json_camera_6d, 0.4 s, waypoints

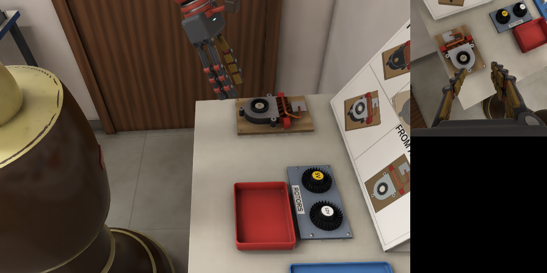R 62 -126 814, 43 80 42, -41 59 -69, 61. Camera 625, -8 -69 -71
{"arm": {"position": [0.062, -0.126, 0.814], "rotation": [0.804, -0.123, -0.581, -0.411, 0.591, -0.694], "gripper": 0.061}}

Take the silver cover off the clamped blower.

{"arm": {"position": [0.135, -0.111, 0.848], "rotation": [0.896, 0.266, -0.356, -0.438, 0.666, -0.604], "gripper": 0.061}}
